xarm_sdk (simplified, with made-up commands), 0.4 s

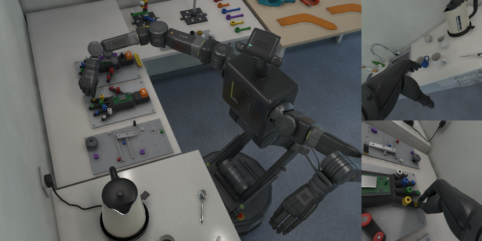R 558 -499 909, 7 4 -100, 75 65 8, 0, tips 14 41 124, 17 51 125, 6 44 70, -10 40 62, -21 40 56. L 348 505 1199, 0 0 -100, -100 0 0, 96, tips 15 12 123, 21 -106 124, 4 -106 125, -13 -107 122, -28 -104 102. Base. Camera 914 706 2250, -37 -50 -78, -83 55 4
right.set_servo_cartesian([557.8, -499.4, 908.9, 175.5, 0.6, 130.7])
right.set_gripper_position(0)
right.move_thumb(13.8, 41.4, 124.2)
right.move_index(16.6, 51.0, 125.5)
right.move_middle(6.1, 43.6, 69.6)
right.move_ring(-10.0, 40.4, 61.7)
right.move_little(-21.0, 39.8, 56.0)
left.set_servo_cartesian([347.8, 505.2, 1198.8, -179.9, -0.2, -90.0])
left.set_gripper_position(850)
left.move_thumb(15.0, 12.0, 123.1)
left.move_index(21.1, -105.6, 124.2)
left.move_middle(4.0, -106.2, 125.3)
left.move_ring(-12.6, -106.9, 121.5)
left.move_little(-28.2, -104.4, 102.2)
base.move(0.0, 0.0, 0.0)

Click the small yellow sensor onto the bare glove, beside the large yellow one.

right.set_servo_cartesian([557.9, -498.9, 900.9, 176.5, 0.2, 131.2])
right.move_thumb(15.8, 53.3, 120.2)
right.move_index(18.7, 38.8, 121.4)
right.move_middle(6.1, 43.7, 64.8)
right.move_ring(-9.9, 41.5, 57.1)
right.move_little(-21.1, 40.2, 52.7)
left.set_servo_cartesian([350.9, 503.3, 1199.5, -179.9, -0.2, -90.0])
base.move(0.0, 0.1, 0.1)
